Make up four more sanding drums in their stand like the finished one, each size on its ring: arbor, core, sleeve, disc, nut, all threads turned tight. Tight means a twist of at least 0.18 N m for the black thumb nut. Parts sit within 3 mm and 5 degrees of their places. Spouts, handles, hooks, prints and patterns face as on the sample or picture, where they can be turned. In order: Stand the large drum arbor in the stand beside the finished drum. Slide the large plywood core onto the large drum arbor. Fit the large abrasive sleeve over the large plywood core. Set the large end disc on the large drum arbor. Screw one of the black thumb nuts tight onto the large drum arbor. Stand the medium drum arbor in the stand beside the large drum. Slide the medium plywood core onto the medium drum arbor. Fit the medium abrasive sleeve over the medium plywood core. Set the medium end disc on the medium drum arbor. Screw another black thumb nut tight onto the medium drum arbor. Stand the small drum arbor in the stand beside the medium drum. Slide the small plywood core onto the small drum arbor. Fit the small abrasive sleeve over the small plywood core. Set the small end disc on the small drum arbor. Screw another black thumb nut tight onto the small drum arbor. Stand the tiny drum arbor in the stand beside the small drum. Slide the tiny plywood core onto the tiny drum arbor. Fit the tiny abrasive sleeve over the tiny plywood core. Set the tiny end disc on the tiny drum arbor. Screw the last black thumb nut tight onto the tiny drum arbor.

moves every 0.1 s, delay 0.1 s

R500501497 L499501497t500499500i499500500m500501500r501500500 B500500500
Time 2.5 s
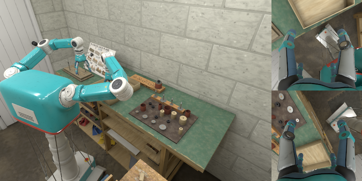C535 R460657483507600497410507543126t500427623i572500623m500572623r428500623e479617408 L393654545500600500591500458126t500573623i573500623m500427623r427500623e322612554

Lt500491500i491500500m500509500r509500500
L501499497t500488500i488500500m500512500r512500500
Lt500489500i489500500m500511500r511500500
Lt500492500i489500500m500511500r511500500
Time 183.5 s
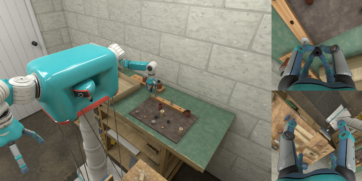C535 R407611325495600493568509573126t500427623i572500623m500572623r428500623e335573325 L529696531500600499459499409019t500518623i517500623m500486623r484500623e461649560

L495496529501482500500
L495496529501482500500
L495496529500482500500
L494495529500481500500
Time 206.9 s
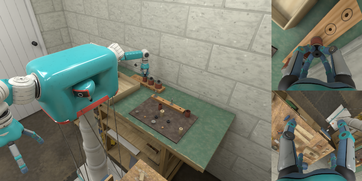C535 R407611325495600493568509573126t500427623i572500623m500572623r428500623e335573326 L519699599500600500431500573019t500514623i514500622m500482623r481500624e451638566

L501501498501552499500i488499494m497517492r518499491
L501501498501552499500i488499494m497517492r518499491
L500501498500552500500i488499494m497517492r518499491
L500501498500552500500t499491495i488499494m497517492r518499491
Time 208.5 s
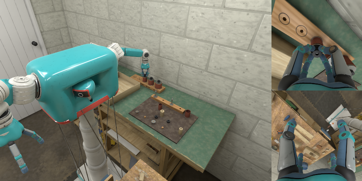C535 R407611325495600493568509573126t500427623i572500623m500572623r428500623e335573326 L519698599500600500575500566022t500516623i516500623m500481624r479500624e451626570

L499501498500489500500t500504500i504500500m500496500r496500500
L499501498500479500500t500505500i506500500r498500500e516515496
L498500498500466500500i505500500m500499499r500500499
L498500498500454500500
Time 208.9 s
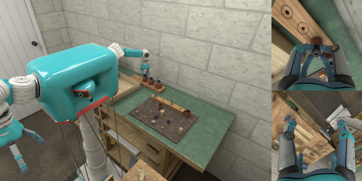C535 R407611325495600493568509573126t500427623i572500623m500572623r428500623e335573326 L519699599500600500557500582030t500521623i520500623m500477624r476500624e451628570

L499500498500449500500i501500500
L499500498500448500500
L499500498500449500500
L499500499500448500500
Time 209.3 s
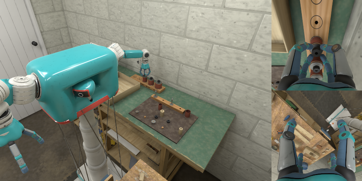C535 R407611325495600493568509573126t500427623i572500623m500572623r428500623e335573326 L519699599500600500484500599031t500522623i522500623m500478623r477500623e451633568

L499501498500448500500
L498501498500448500500e520518493
L499500498499448499500
L499500498499448500500
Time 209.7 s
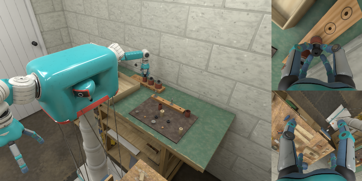C535 R407611325495600493568509573126t500427623i572500623m500572623r428500623e335573326 L519699599500600501419499558031t500522623i522500623m500477623r477500623e451639565

L499500498500448500500
L499500498500448500500
L499500498500448500500
L499500499500449500500
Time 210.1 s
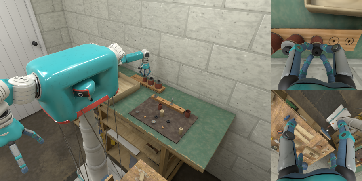C535 R407611325495600493568509573126t500427623i572500623m500572623r428500623e335573326 L519699599500600500400500493031t500522623i522500623m500477623r477500623e453645561

L499500499499449500500
L499500498499447499500e526515491
L499500498500448500500
L499500498500449500500
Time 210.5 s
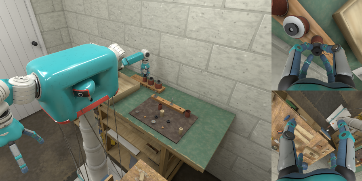C535 R407611325495600493568509573126t500427623i572500623m500572623r428500623e335573326 L519699599500600500434500425031t500522623i522500623m500477623r477500623e457652557

L499500498500448500500
L499500498500448500500
L499500499500449500500
L499500499500448499500
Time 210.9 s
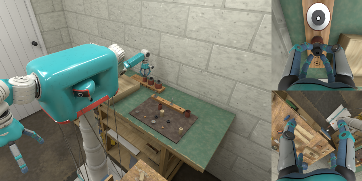C535 R407611325495600493568509573126t500427623i572500623m500572623r428500623e335573326 L519699599499600500507500400031t500522623i522500623m500477623r477500623e462658551

L499500498500448499500
L500499498499448500500
L499499499499448500500
L499500499500448500500
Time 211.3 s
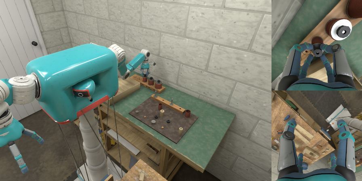C535 R407611325495600493568509573126t500427623i572500623m500572623r428500623e335573326 L519699599500600499582499443031t500522623i522500623m500477623r477500623e469663545

L499500498500448500500
L499500498500452500500
L499500499500470500500
hold
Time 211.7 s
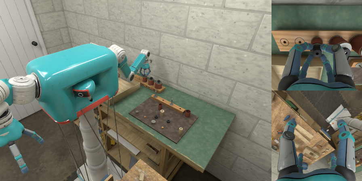C535 R407611325495600493568509573126t500427623i572500623m500572623r428500623e335573326 L519699599500600499599500511031t500522623i522500623m500477623r477500623e478666539

hold
hold
Lt500496500i496500500m500503500r504500500
Lt500495500i495500500m500504500r505500500
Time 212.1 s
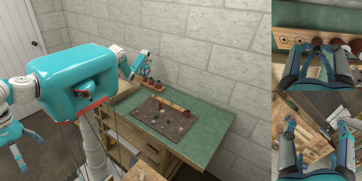C535 R407611325495600493568509573126t500427623i572500623m500572623r428500623e335573326 L519699599500600499599500514031t500522623i522500623m500478623r477500623e479667539

Lt500495500r505500500
L499501499t500495500i495500500m500504500r500500499
Lt500495500i495500500m500504500r499500499
Lt500501500i495500500m500499500r499500500
